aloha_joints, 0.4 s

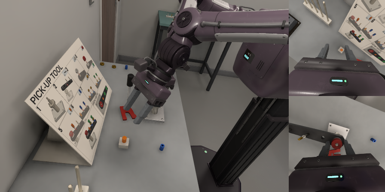R joints 107 10 -111 88 -73 17 155, 484 -4 111, 0 0 -100, -23 97 0, 46. L joints 126 26 -129 93 -66 1 -1, 621 207 209, 44 22 -87, 44 -90 0, 52. Torso joints 741. Base. Camera 684 591 584, -18 -77 -62, -98 11 14
[2.200, 0.455, -2.250, 1.627, -1.153, 0.015, -0.023, 0.48, 1.862, 0.166, -1.935, 1.536, -1.268, 0.295, 2.704, 0.42, 0.741, 0.000, 0.000, 0.000]

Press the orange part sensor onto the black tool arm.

[2.200, 0.456, -2.250, 1.628, -1.153, 0.015, -0.023, 0.48, 1.878, 0.168, -1.924, 1.538, -1.283, 0.310, 2.696, 0.43, 0.741, 0.000, 0.000, 0.000]
